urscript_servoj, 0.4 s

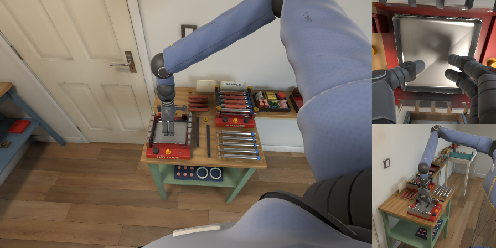R joints 101 30 -124 112 -61 -2 12, 675 -132 80, 1 -1 -100, -92 38 -1, 38, tips 0 -28 172, 15 33 176, -15 32 176. Torso joints 795. Base. Head -19 51. Camera 131 -30 784, 59 -20 -78, -33 -94 0
servoj([1.7594, 0.5156, -2.1594, 1.9571, -1.0580, -0.0431, 0.2102])
rq_move(191)
set_thumb([0.000, -0.028, 0.172])
set_index([0.015, 0.033, 0.176])
set_middle([-0.015, 0.032, 0.176])
set_torso([0.795])
set_base([0.000, 0.000, 0.0000])
set_head([-0.3333, 0.8866])

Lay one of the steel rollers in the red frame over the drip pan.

servoj([1.8704, 0.6157, -2.1654, 2.1265, -1.1019, -0.0615, 0.2609])
rq_move(204)
set_thumb([0.000, -0.026, 0.177])
set_index([0.015, 0.026, 0.179])
set_middle([-0.015, 0.024, 0.178])
set_torso([0.791])
set_base([0.000, 0.000, 0.0004])
